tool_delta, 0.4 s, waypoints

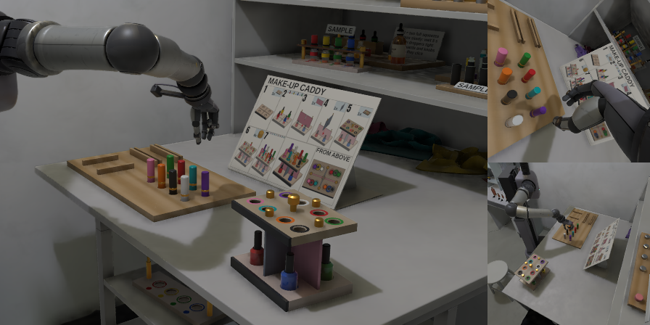R -92 395 1477, 0 100 -1, 38 0 92, 32, tips 12 17 105, 20 61 105, 5 62 105, -9 33 56. Base. Camera 1327, 1 30 96, 100 -2 0

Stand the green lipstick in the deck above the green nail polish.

R641601555500500444499t500500499i500500500m500500500r500500500 B500500500
